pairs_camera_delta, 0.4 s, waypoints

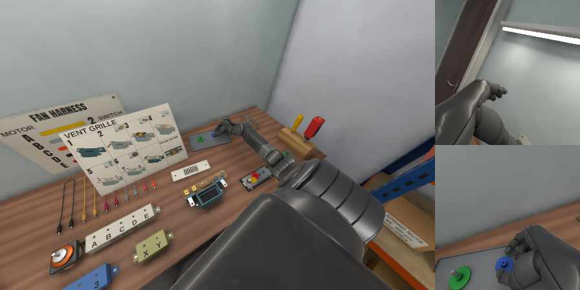R -12 -78 903, -71 44 55, 7 -73 68, 18, tips 15 24 124, 15 69 125, 6 44 74, -10 40 66, -21 39 59. L -508 -6 67, -34 -48 81, 91 5 41, 96, tips 15 12 123, 21 -106 124, 4 -106 125, -13 -107 122, -28 -104 102. Base. Head -42 47. Camera 639, 1 -68 -74

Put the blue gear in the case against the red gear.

R: position x=-1 y=+7 z=+7 rotation rx=+0.1 ry=+0.0 rz=+0.0 grip=+1 thumb thumb_x=+0 thumb_y=-1 thumb_z=+0 index index_x=+0 index_y=+0 index_z=+0 middle middle_x=+0 middle_y=+0 middle_z=-1 ring ring_x=+0 ring_y=+0 ring_z=+0 little little_x=+0 little_y=+0 little_z=+0 | L: position x=+0 y=+0 z=+0 rotation rx=+0.1 ry=+0.0 rz=+0.0 thumb thumb_x=+0 thumb_y=+0 thumb_z=+0 index index_x=+0 index_y=+0 index_z=+0 middle middle_x=+0 middle_y=+0 middle_z=+0 ring ring_x=+0 ring_y=+0 ring_z=+0 | base forward=+0 left=+0 turn_left=+0.0 | head pan=+0.1 tilt=+0.0
